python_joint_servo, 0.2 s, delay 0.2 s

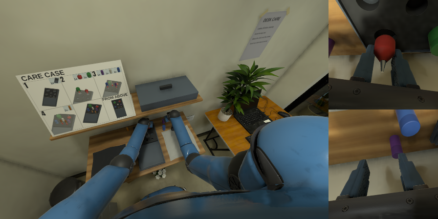R joints 3 14 80 2 -64 -4, 634 -237 96, 49 0 -87, -1 100 0, 51. L joints -27 34 42 -4 -46 9, 656 -68 58, 46 -18 -87, 36 93 0, 31. Torso joints 804. Base. Camera 104 -25 905, 61 -20 -77, -32 -95 0
right.servo_j([0.049, 0.248, 1.392, 0.030, -1.124, -0.071])
right.gripper.move(0.051)
left.servo_j([-0.476, 0.591, 0.729, -0.076, -0.805, 0.151])
left.gripper.move(0.031)
torso.move(0.804)
base.move(0.000, 0.000, 0.000)

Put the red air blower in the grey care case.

right.servo_j([0.049, 0.248, 1.393, 0.030, -1.124, -0.071])
left.servo_j([-0.479, 0.591, 0.721, -0.078, -0.797, 0.155])
left.gripper.move(0.000)
